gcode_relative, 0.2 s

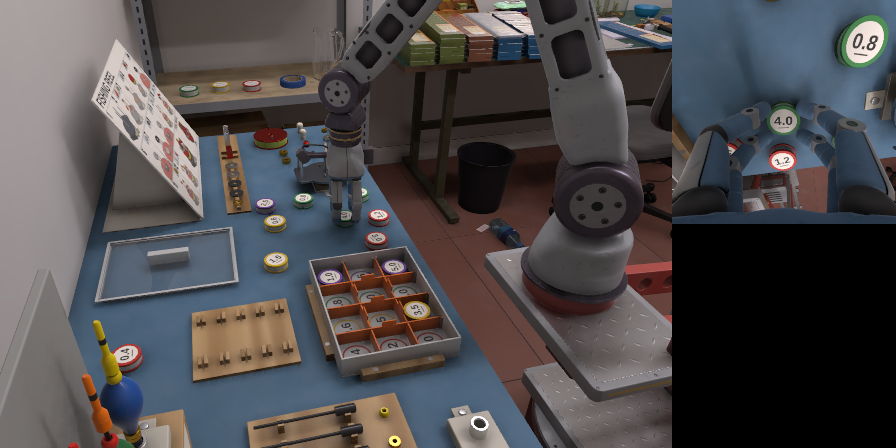R 668 -247 27, 0 0 -100, -17 -99 0, 27, tips 19 -21 146, 18 22 147, -18 22 146, -18 -21 147. Camera 903 634 583, -20 -82 -54, -97 24 0

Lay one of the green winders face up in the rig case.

G91 G1 X0.0 Y0.0 Z0.0 A0.0 B0.0 C0.0 S19.3
M100 (thumb) 0.0 1.1 0.0
M100 (index) 0.0 -1.5 0.0
M100 (middle) 0.0 -1.0 0.0
M100 (ring) 0.0 1.4 0.0
